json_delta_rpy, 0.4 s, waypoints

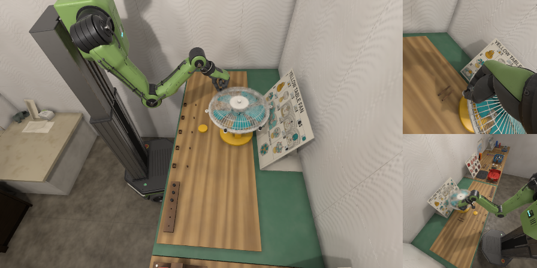R 525 -136 210, -2 -2 -100, 99 10 -2, 0, tips 15 39 124, 16 60 125, 6 45 62, -10 43 56. Base. Camera 362 -919 887, 4 61 -79, 99 -15 -7

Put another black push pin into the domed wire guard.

{"arm": {"position": {"x": -1.2, "y": -0.8, "z": -5.4}, "rotation": {"roll": 0.1, "pitch": 0.3, "yaw": 0.1}, "thumb": {"thumb_x": 5.0, "thumb_y": 27.2, "thumb_z": -12.2}, "index": {"index_x": 4.6, "index_y": -26.0, "index_z": -12.1}, "middle": {"middle_x": 0.0, "middle_y": 0.1, "middle_z": 0.1}, "ring": {"ring_x": 0.0, "ring_y": 0.0, "ring_z": -0.1}}}
